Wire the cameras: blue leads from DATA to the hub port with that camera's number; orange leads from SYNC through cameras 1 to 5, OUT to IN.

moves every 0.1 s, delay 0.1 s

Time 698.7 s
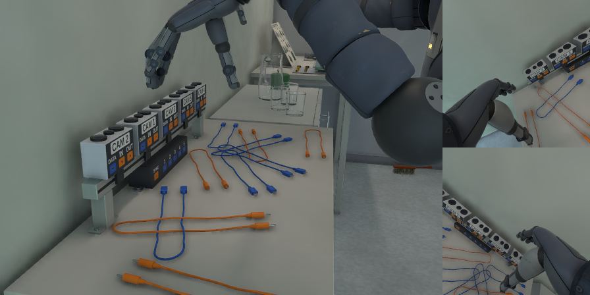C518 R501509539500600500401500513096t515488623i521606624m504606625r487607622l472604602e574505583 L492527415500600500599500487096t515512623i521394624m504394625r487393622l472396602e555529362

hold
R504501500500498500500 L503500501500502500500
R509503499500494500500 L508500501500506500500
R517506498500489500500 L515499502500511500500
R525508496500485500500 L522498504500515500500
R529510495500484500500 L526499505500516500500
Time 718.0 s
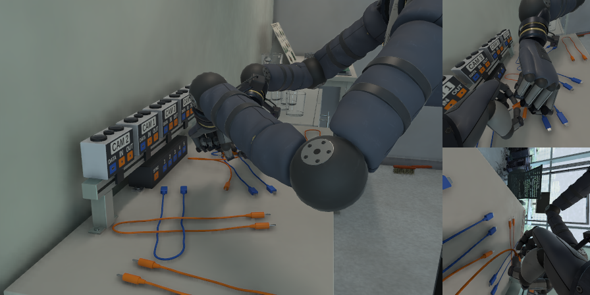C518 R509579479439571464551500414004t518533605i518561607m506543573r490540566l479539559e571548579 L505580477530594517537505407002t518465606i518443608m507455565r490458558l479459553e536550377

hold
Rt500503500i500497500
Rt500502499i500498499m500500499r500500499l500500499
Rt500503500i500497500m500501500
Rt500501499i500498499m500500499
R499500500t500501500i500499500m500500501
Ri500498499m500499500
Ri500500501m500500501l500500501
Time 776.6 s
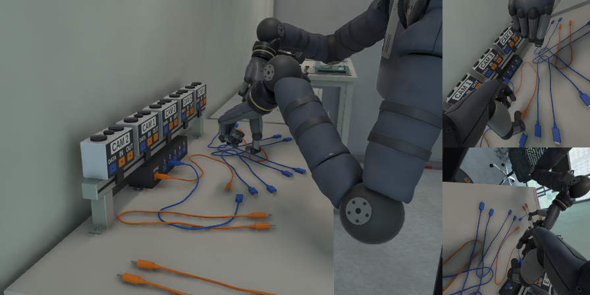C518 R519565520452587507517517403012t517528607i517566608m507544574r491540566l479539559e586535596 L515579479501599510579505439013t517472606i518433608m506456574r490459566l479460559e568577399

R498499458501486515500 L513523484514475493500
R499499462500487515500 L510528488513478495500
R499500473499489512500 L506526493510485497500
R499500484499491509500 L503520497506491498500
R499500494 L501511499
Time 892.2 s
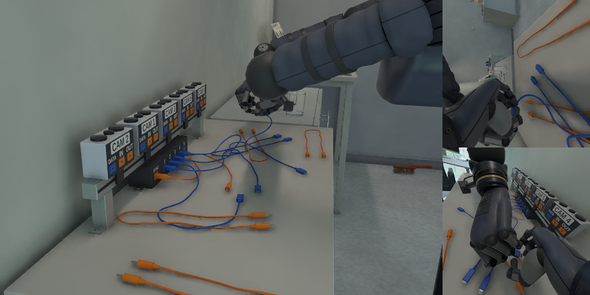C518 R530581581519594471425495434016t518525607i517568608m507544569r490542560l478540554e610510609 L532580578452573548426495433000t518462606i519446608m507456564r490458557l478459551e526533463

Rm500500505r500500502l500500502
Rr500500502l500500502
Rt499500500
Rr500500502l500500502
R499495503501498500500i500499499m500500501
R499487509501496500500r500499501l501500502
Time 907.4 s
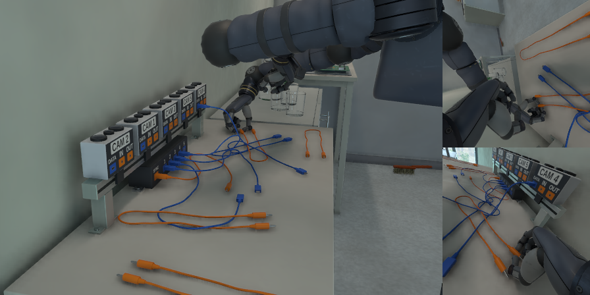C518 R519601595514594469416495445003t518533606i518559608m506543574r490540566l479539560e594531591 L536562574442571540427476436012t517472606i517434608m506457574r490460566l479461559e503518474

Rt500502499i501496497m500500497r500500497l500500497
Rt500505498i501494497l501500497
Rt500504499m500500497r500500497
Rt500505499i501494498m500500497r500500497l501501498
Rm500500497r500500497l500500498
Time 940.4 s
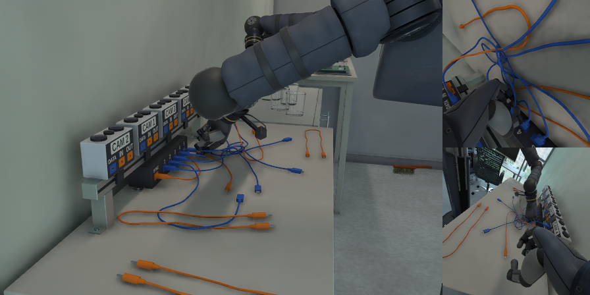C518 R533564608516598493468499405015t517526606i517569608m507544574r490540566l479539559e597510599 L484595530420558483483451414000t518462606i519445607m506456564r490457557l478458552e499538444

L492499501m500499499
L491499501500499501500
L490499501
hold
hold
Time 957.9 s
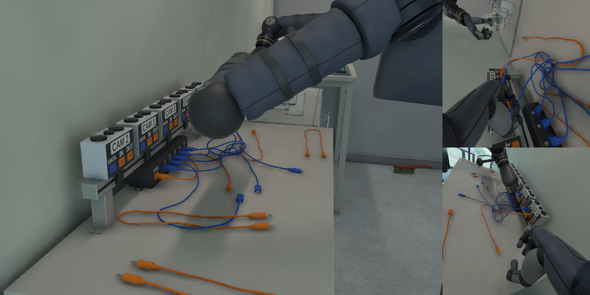C518 R533564609510598486425498434016t517525606i518569607m507544574r490540566l478539560e616510605 L489573530437576514479500402000t518462606i519446608m507455562r490457556l478458551e500539422

L489499502500502498500
L492499501
L496499501500500499500
hold
hold
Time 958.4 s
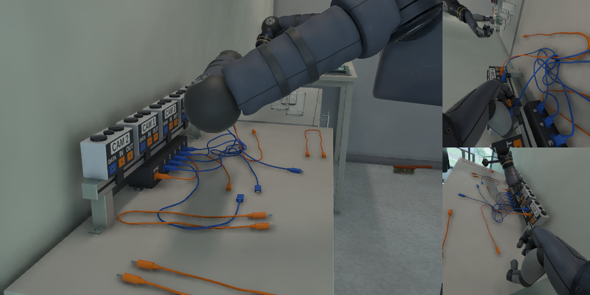C518 R533564609510598486425498434016t517525606i518569607m507544574r490540566l478539560e616510605 L486573531439578515478501403000t518462606i519446608m507455562r490457556l478458551e499538422

L500500500
hold
L499500500
L496500501499501499500
L494500501
L493500501
L491499501500499500500
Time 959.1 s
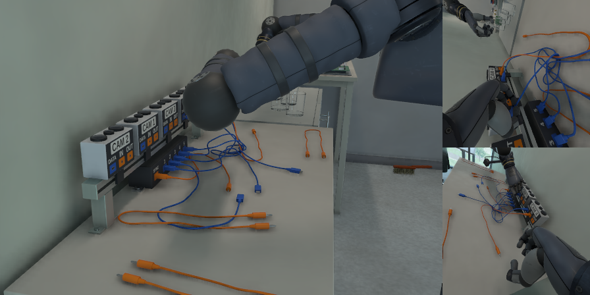C518 R533564609510598486425498434016t517525606i518569607m507544574r490540566l478539560e616510605 L484573532440579515477500403000t518462606i519446608m507455562r490457556l478458551e498537423

L490499501
hold
L491500500500499501500
hold
hold
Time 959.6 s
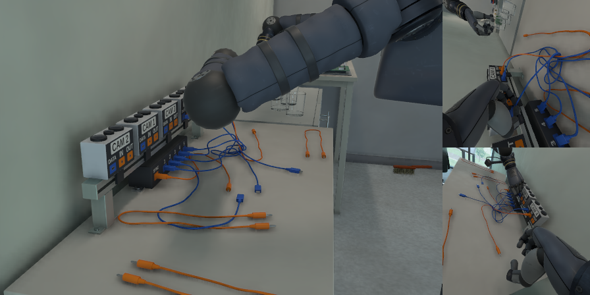C518 R533564609510598486425498434016t517525606i518569607m507544574r490540566l478539560e616510605 L484572532440579514477500403000t519462605i519445607m507455562r490457556l478458551e498537423

L487500500t499495499i501506498
L483500500500498501500t499494498i501507497
L480500499t499493498
L481499499t499493497
L480499499
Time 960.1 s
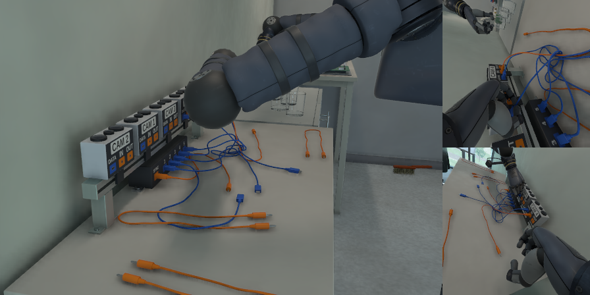C518 R534563609510598486425498434016t517525606i518569607m507544574r490540566l478539560e616510605 L483573532440579514477500403000t519462605i520446607m507455562r490457556l478458551e498537423

hold
Li501507497
hold
L482499500
L488499500
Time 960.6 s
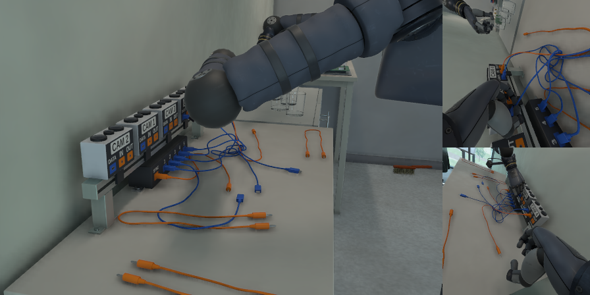C518 R534563609510599486425498434016t517525606i518569607m507544574r490540566l478539560e616510605 L482573532440579514477500403000t520462605i521446606m507455562r490457556l478458551e498536423

L494500499500499500500
L499500499
L502500499500500499500
L503500499
hold
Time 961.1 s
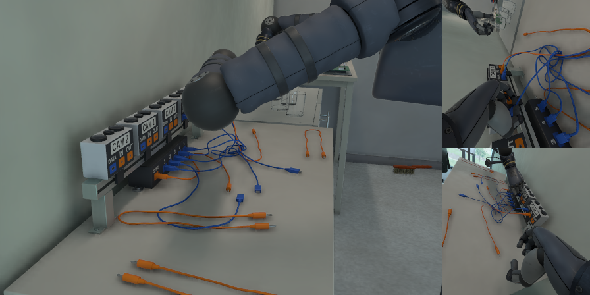C518 R532564609510598486425498434016t517525606i518569607m507544574r490540566l478539560e616510605 L483573532440579514478501403000t518462605i520446608m507455562r490457556l478458551e498537423

Lt500497498i500504497m500500503r500501502l500501501
Lt500502500i499498499m500501506r500502506l501501503
Lt500506502i499493500m500501510r501503507l501502507
Lt500506502i499493501m500501508r500502507l501501504
Lt500504501i499495501m500500505
Li499498500r500500502l500500502
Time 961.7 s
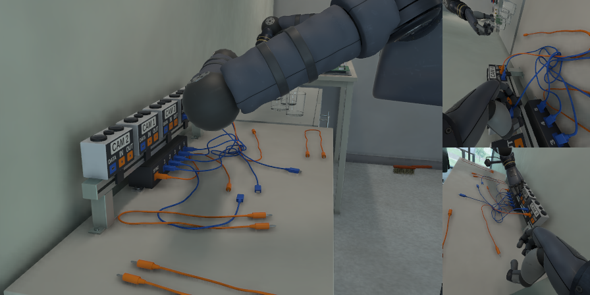C518 R533564609510598486425498434016t517525606i518569607m507544574r490540566l478539560e616510605 L484573532440579514477501403005t518467607i519439608m507457573r490460564l479461557e499537423

Lr500500502l500501502
Ll500500502
Ll500500502
L501499500
L505494499
L510488498
L516482496
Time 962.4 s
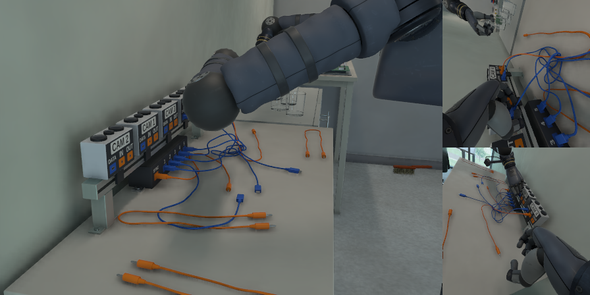C518 R533564609510598486425498434016t517525606i518569607m507544574r490540566l478539560e616510605 L485571532440579515477501403006t518468607i518438608m507456574r490460566l478461560e498537423

L520479494t500504500i500496500
L518483495
L512489497
L506494499
hold
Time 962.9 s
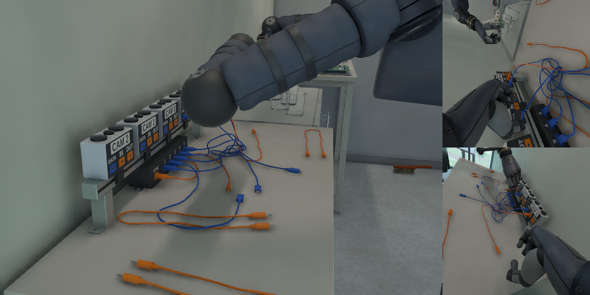C518 R533564609510598486425498434016t517525606i518569607m507544574r490540566l478539560e616510605 L493563529440579514477501403012t518472607i518434608m507456574r490460566l478461560e498535423

hold
hold
B495500500
B483500500
B468500500
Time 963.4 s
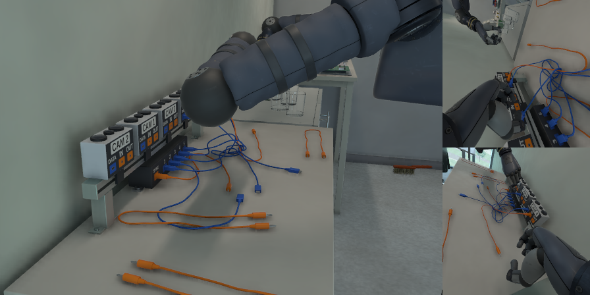C518 R534565608511598485425498434016t517525606i518569607m507544574r490540566l478539560e618510604 L495564529441579514477500403012t518472607i518434608m507456574r490460566l478461560e500535421

L504497497500500501500 B458500501
B457500501
B467500501
B484500500
hold
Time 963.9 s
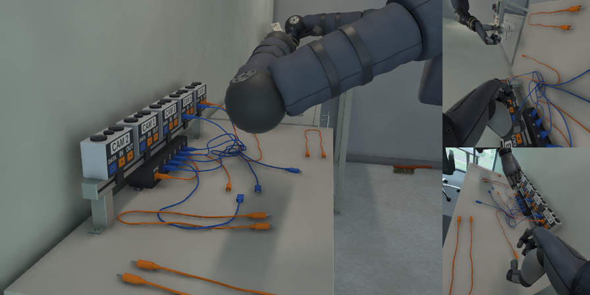C518 R552562597509599486425498434016t517525606i518569607m507544574r490540566l478539560e633510594 L512562517439578515477501403012t518472607i518434608m507456574r490460566l478461560e515535411

L494505504
hold
hold
hold
hold
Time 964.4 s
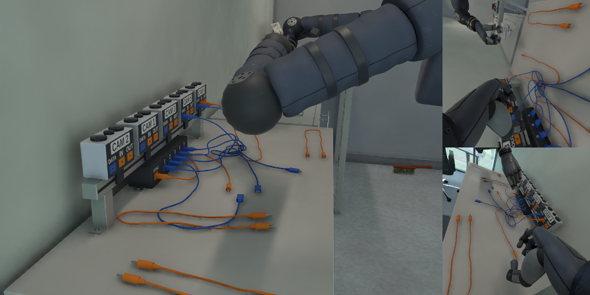C518 R550563598510598486425498434016t517525606i518569607m507544574r490540566l478539560e633510594 L511562518440579514477500403012t518472607i518434608m507456574r490460566l478461560e514535412

hold
hold
hold
R501496497502496502500t500503500i500497500 L504494500500494497500t500499500
R501494494504491504500t500502500i500498500r500500499 L508490502499487494500t500497499i500503499r500499499l501500499
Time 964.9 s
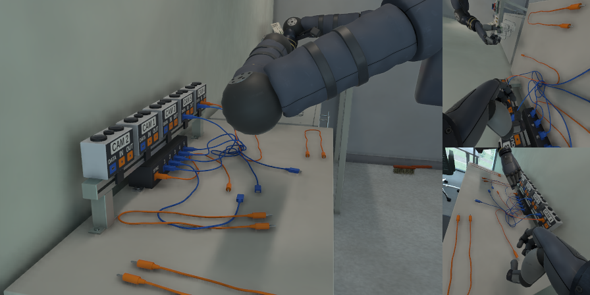C518 R550563598510599487427498432015t517526606i518568607m507544574r490540566l478539560e633510594 L511562518441580512481500402012t518472607i518434608m507456574r490460566l478461560e514535413

R501494489505486507500t500502500i500498500r499500500 L516489505500480490500t500499500i499500500l501500500
R501495484506482509500i500499500r500500499 L524490507500475487500t500497499i500503499l500500499
R501496480506481510500r500500501 L529492508501472486500t500501500i500500501l500500501
R502497479505481510500t500501500i500498500r501500500 L530493508502472487500t500501500r500500501l500500501
R502498478504481510500i500500501 L531497508504473487500i500499500l501500500
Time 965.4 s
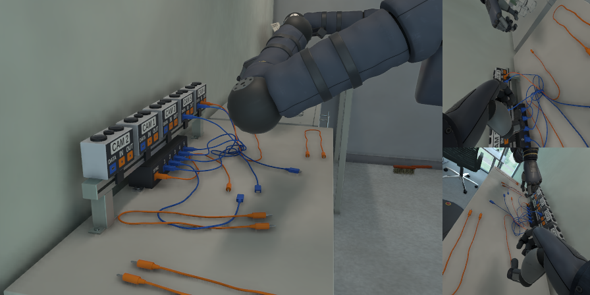C518 R550561590496600498451496413012t517528606i518566607m507544574r490540566l478539560e636510595 L524558521460591491525502403010t518471606i518436608m507456574r490459566l479461560e518541433

R502499478503481511500 L531499508505473488500
R501500478502481511500i500501500r499500500e505502501 L532501508506473488500e520512534
R502500478502482511500t500499500 L532502509508473489500e514503530
R502500477501482511500 L532504508509474490500e508495526
R502501477500482511500 L532506508510474491500e505490525
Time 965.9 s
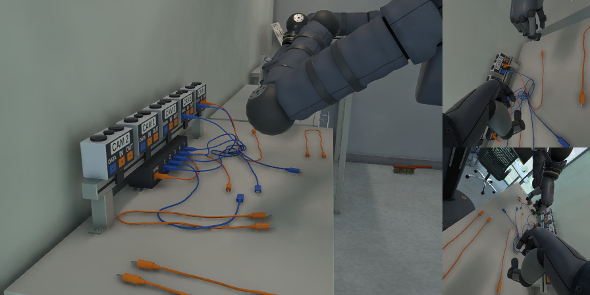C518 R550561578476597498485494401012t517528606i518566608m507544574r490540566l478539560e639512595 L541559526486599491568503427010t518471606i518435607m507456574r490460566l479461560e526545449

R501501478499481511500 L532508509510474492500e497477525
R502501478498481511500 L532511509511474493500e492464527
R502501478497482511500 L531513508512473494500e494461529
R502501478497482511500 L531516507513473494500e503467531
R502501478496482511500 L530519507513474496500e511475532
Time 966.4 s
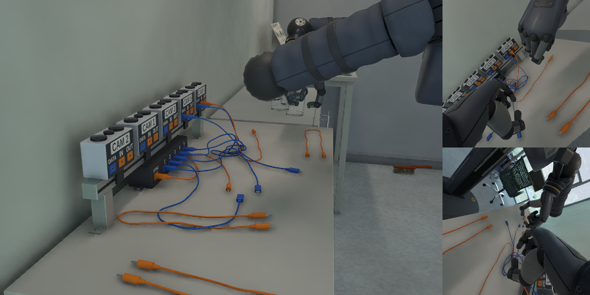C518 R550561565459590483521491403012t517528606i518566608m507544574r490540566l478539560e639516594 L559565531498600508595505468010t518471606i518435607m507456574r490460566l479461560e525529464

R502501479496482510500 L529523507513475497500e518483532
R502502479495482510500 L527529507512476498500e523493530
R501502480494482510500 L524534507512477499500e527505525
R501502482493482509500 L519539505510480500500e528519516
R501501484493483508500 L514540503508484501500
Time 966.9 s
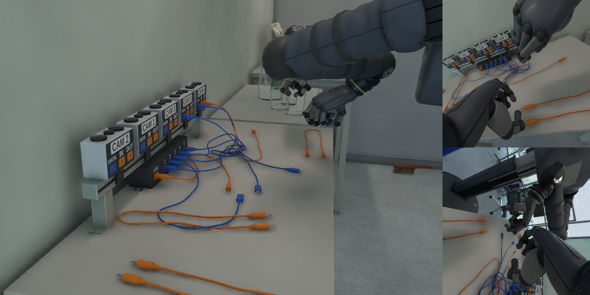C518 R551561554453578460554489416012t517528606i518566608m507544574r490540566l478539560e635521592 L572582535492596528599505511010t518471606i518435607m507456574r490460566l479461560e538529478

R501502488495487506500 L507534501506489501500e519529499
R500501493496491504500 L503524501504494500500e512524495
L501512500e505514495
hold
hold
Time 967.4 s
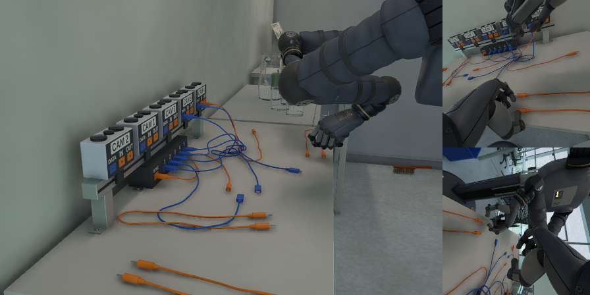C518 R551561550454572448566488425012t517528606i518566608m507544574r490540566l478539560e632523591 L574593536488594532597505522010t518471606i518435607m507456574r490460566l479461560e544538477

hold
hold
L500505500
L500510500e504510495
L500516499e506517491
L500518499500501500500e507519490
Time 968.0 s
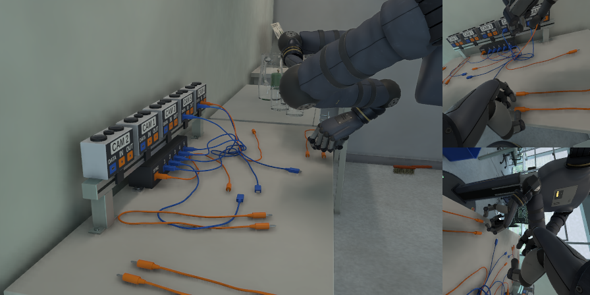C518 R551561550454572448565488425012t517528606i518566608m507544574r490540566l478539560e632523591 L574597536488594532597505522010t518471606i518435607m507456574r490460566l479461560e545542475

L500516499e506516492
L501510500e505512494
L500505500
hold
hold
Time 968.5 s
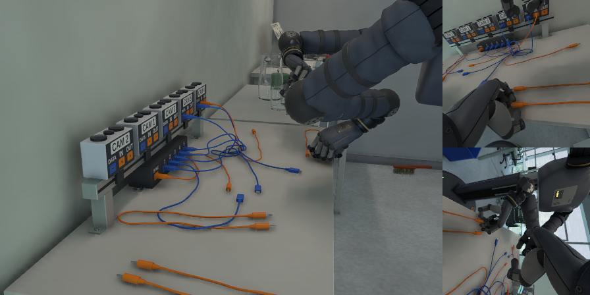C518 R552561550454572448565488425012t517528606i518566608m507544574r490540566l478539560e632523591 L574601536488594533598505521009t518470605i518435607m507456574r490460566l479461560e547547473

Lt499497502i500504501
hold
Lt499497501i500505500
Li501506500
R499500500 Lt499498501i501506500
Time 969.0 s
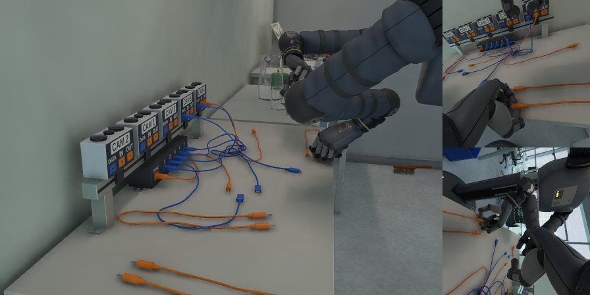C518 R552561550454572448565488425012t517528606i518566608m507544574r490540566l478539560e632523591 L575601536489594533598504521003t518467605i518441608m507456574r490460566l479461560e547547473

Lt499500501i500501500
Lt500499500i500501498r500500499l500500499
Lt500497498i501504497m500500497r500500497l500500498
Lt500495498i501506497l500500497
Lm500500497r500500497
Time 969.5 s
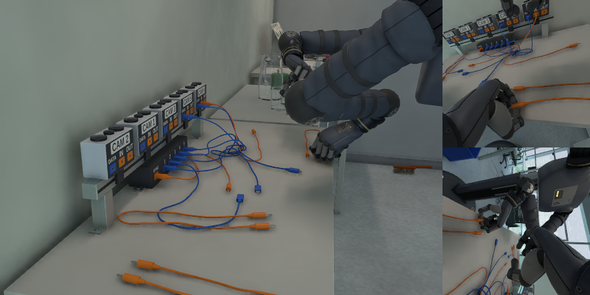C518 R551561550454572448565488425012t517528606i518566608m507544574r490540566l478539560e632523591 L574601536488594533598505521001t519465605i519443607m507456571r490460564l479461558e547547473

Lt499495499i501507498m500500497r500500497l501500497
Lm500500497r500500497
Lm500500497r500500497l500499498
L499501499t499494498i501506497m500500497r500500497l500500498
R498502498 L498491499499502501500e497501497
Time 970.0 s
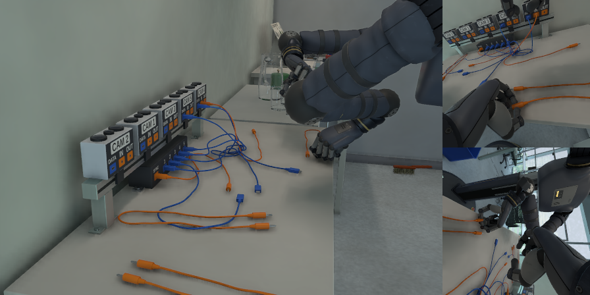C518 R551561550454572448565488425012t517528606i518566608m507544574r490540566l478539560e632523591 L574601536488594533598505521000t519465605i519444608m507456567r490460559l479460554e547547473

R496503495 L495479499500506501500m500500497r500499498l500499498e491500492
R494504491 L487467498500512500500t500495497i501505497m500500497r500499498e480499483
R493505488 L478462496500518500500t500497499i500503499m500499498e469496475
R492507487 L469465495500522500500m500499500r499498499e459486470
R492507488 L464471496500524500500t500497498
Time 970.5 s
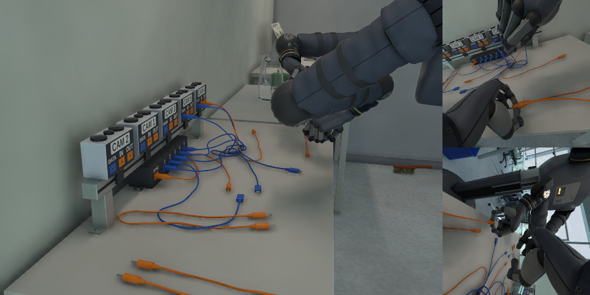C518 R548564545454573448565488425012t517528606i518566608m507544574r490540566l478539560e629525590 L566585534496594534600505496001t518466606i518443608m507455564r490459557l479459552e534545463

R491507489 L462478496500526500500l500499500
R492506488 L462483495500527500500t500497498m500500501r500500501
R493506488 L461487494500527500500l500500501e461466450
R493506487 L461491494501527500500i501504498e468466449
R492506488 L463496494501527499500t501496498m500500499r500500499l501500500
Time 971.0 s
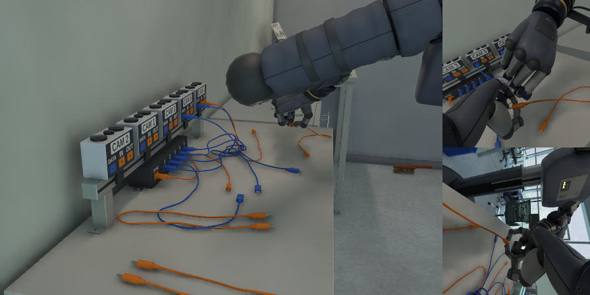C518 R544567539454573448565488425012t517528606i518566608m507544574r490540566l478539560e624527587 L546577532512594532586506450001t518466606i518443608m507455565r490458558l478459553e513528439

R493506490 L467499495500525499500t501495497i501505497r500499499l500500499
R495504492 L476502497500520500500t500494497i501506497
R497503495 L486505499501514500500m500500499r500499499l500500499
L494505500
L498502500500502500500t500496498i501504498
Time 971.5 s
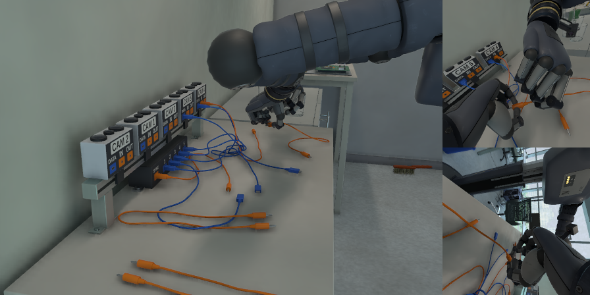C518 R542570535454573448565488425012t517528606i518566608m507544574r490540566l478539560e622529586 L535578530522594527566506425001t518465606i519444608m507455563r490457556l478459551e508520425

Lt500498499i500502499
Lm500500501r500501501l501500501
R500500499 Lm500500502
R499503498500501500500 Lr500501502
R498506497500502500500
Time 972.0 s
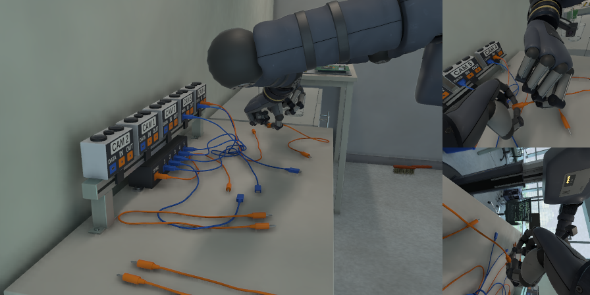C518 R541570535454572449565488425012t517528606i518566608m507544574r490540566l478539560e622529585 L535578530522594527566506425002t518466606i518443608m507455565r490458558l479459552e508520425

R498509496499503501500
R497511495499504501500e502504499
R497512495499505501500e503504499
R496511495499505501500t500503500i500497500
R498509496500504501500t500502499i500498499
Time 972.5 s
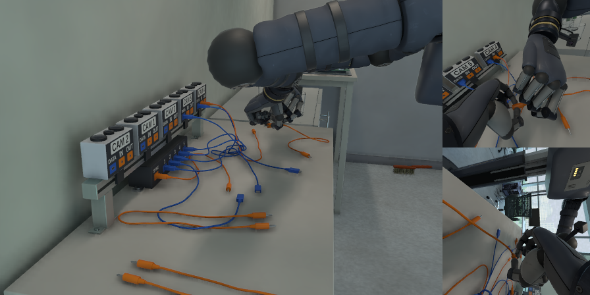C518 R540576533449571451559487421011t517528606i518565608m507544574r490540566l478539560e623532585 L535578530522594527566506425002t518466606i518443608m507455565r490458558l479459552e509520425

R498506497500503501500t500502500i500498500
Rt500501500i500498500
R500501499i500499501
Rt500501499i500498499
Rt500500501i500501500
Rt500500501i500501500
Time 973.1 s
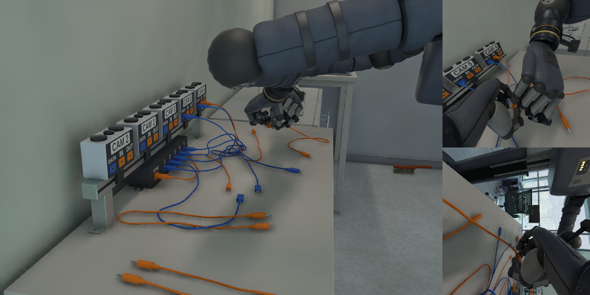C518 R539577532448571452557488419008t517531606i518563608m507544574r490540566l478539560e624533584 L535578530522594527566506425002t518466606i518443608m507455565r490458558l479459552e509520425

R500500501499499501500
R499501501498499502500
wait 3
Rt500501500i500499500
R500500500t500504499i500497499m500500499r500500499l501500499
Rt500501500i500499500m499500500r501500500l501500500
Rt500502499i500498499m500500499r500500499l500500499
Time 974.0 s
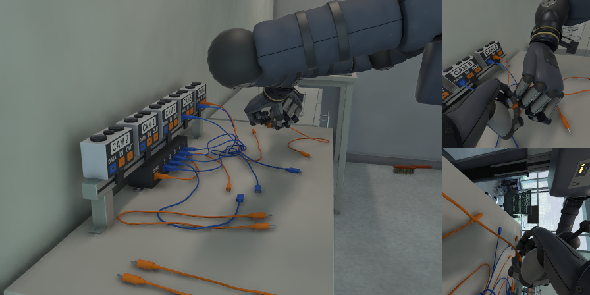C518 R539578532447569451558487420004t517534606i518561607m507544573r490540565l479539559e624534584 L535578530522594527566506425002t518466606i518443608m507455565r490458558l479459552e509520425

Rt500501500i500498500m500500501r500500501l500500501
Rt500500499r500501500l501500500
Rt501502499i501496499m500500498r500501498l500500498
Rt500499500i500499500m499500500r500500501l500499500
Rt500502499i500498499m500500499r500500499l500500499
R499500499t500500501i500501501m500500502r500500501l500500501
R498500498t500503501i500496501r500500501
Rt500503501
Rt500504500i501495500
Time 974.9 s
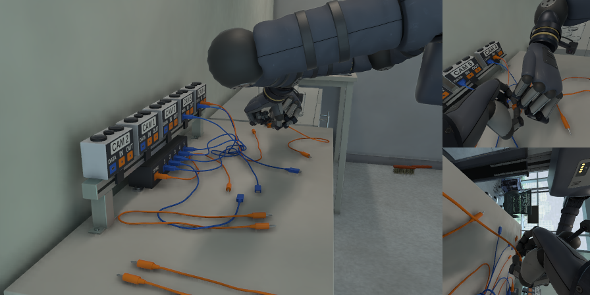C518 R538578531447569451558487420000t518536606i518557608m506543574r490540566l478539559e623534584 L535578530522594527566506425002t518466606i518443608m507455565r490458558l479459552e509520425

Ri500499500
Rt500499499i500498498
Rt501503498i501495497m500500497r500500497l501501498
Ri501494497
Rm500500497r500500497l501500497
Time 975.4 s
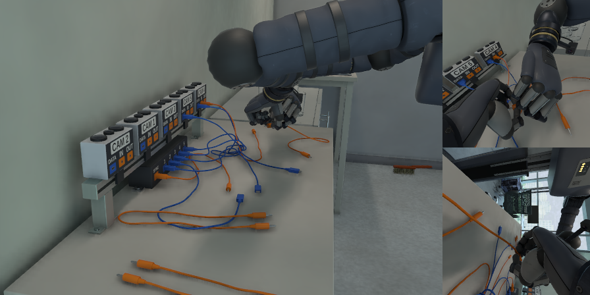C518 R538578531447569451558487420000t518537606i519555607m506543573r490540564l479539558e623534584 L535578530522594527566506425002t518466606i518443608m507455565r490458558l479459552e509520425

Rt500504498m500500497r500500497l500500498
Rt500502499i501497499m500500497r500500497l500500498
Rt500501499i500498499m500500497r500500497l500500498
Rr500501498l500501498 Lt500499499i500501500
Rl500501499 Lt500499500i500501500
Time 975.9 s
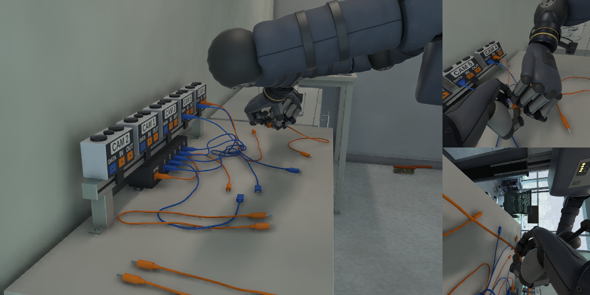C518 R538578531447569451558488420000t518537606i519554608m506544568r490540560l479540555e623534584 L535578530522594527566506425002t518466606i518443608m507455565r490458558l479459552e508520425

Lt500502500i500499500
Lt500503500i500497499
Lt500505501i500496499
Lt500507500i499491499m500501502r500500502l500501502
Lt499506501i499492500m500501505r500501504l500500503
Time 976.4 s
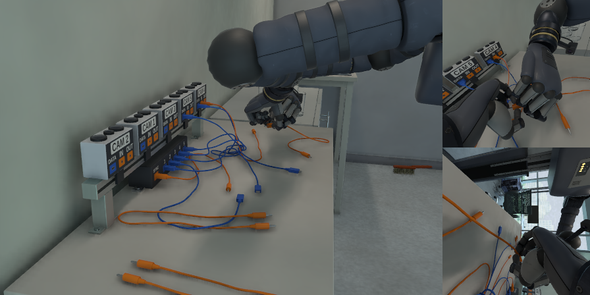C518 R538578532447569451558488420000t518536606i519554608m507543568r490541559l479541554e623534584 L535578530522594527566506425008t518470607i518439608m507455565r490458558l479459552e509520425

Lt499503500i499494500m500500506r500501505l500500503
Lm499500506r500501505l500500503
Lr500501503
Lm500500503l500500502
Rt500503499i500497499 Lr500500501l500500501
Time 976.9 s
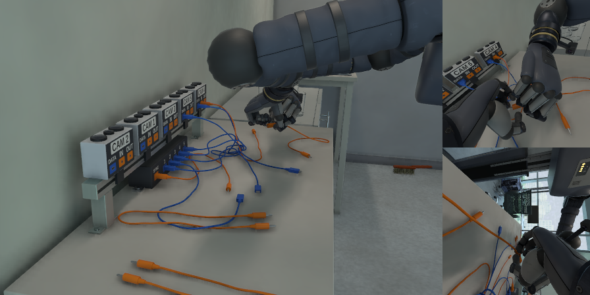C518 R538578532447569451558488420000t518536606i519554608m507543568r490541559l479541554e623534584 L535578530522594527566506425016t517475607i517431608m506456573r490460565l478459557e508520425

L499495496l500501501
Rm500501499 L496486489499500501500
Ri501497498 L491479476497500502500e494479479
L487477461496500503500l501500501e495474466
R500498504501503500500m500500499r499501499l500500499 L485479450496500503500e498474452
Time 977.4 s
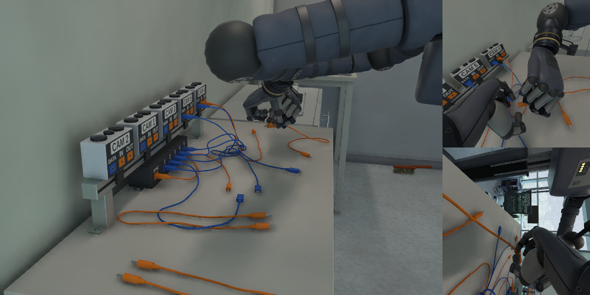C518 R538578532447569451558487420000t517537606i519554608m507544567r490541559l479541554e623534584 L532572523520595524566505425016t517475607i517431608m506456574r490460566l478460558e507513416

R500497512501508500500 L484483445495500503500l500501501
R497495522501513499500 L485488445494500503500l500501501
R491492532501518498500t500504499e514492508 L487491448494500504500
R484490538500521498500i500496498m500500499r500500499e511489508 L490494456495500503500
R480490540500521499500 L492497468496500502500
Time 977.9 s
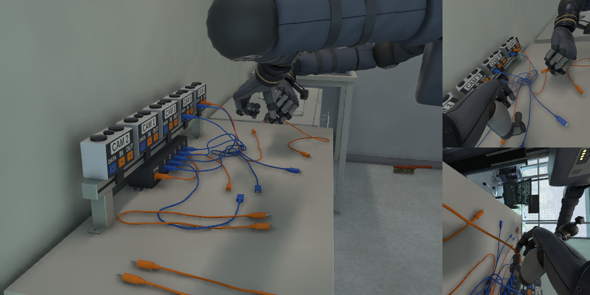C518 R535575543439571465539488409000t517537606i519554608m507544566r490542558l478541553e629531587 L524564494514598516566503425016t517475607i517431608m506456574r490460566l479461560e512504389

R477491539501520499500 L495499482497500502500
R475492539501520498500t501504498r500501499l500501499 L498500493
R474493538500520498500m500500499
R472494538500520498500e492492500
R470496535500520499500i501495498r500500499e486492499
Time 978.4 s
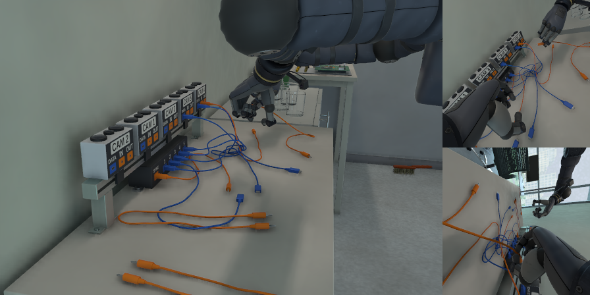C518 R522571565433573489502487401000t517537606i519554608m507544564r490543557l478542552e627528588 L523564487512599512566502425016t517475607i517431608m506456574r490460566l479461560e513503385

R468500531501518499500m500501499l501500499e482495496
R473503523501514499500r500501499e481497495 L500500500
R480504514500509499500e485500494
R488504507500505500500
R494504503
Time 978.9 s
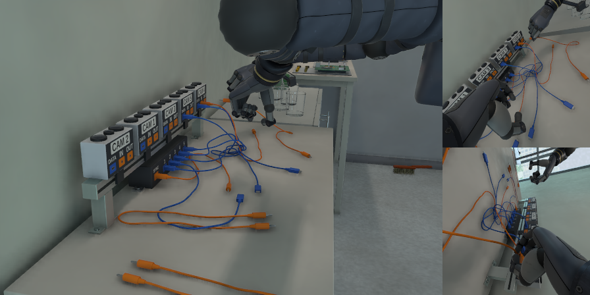C518 R508572578434575506477487403000t517537606i519554608m507545563r490543556l479542551e619527585 L523564487512599512566502425016t517475607i517431608m506456574r490460566l479461560e513503385

R497502501501501500500
hold
hold
hold
hold
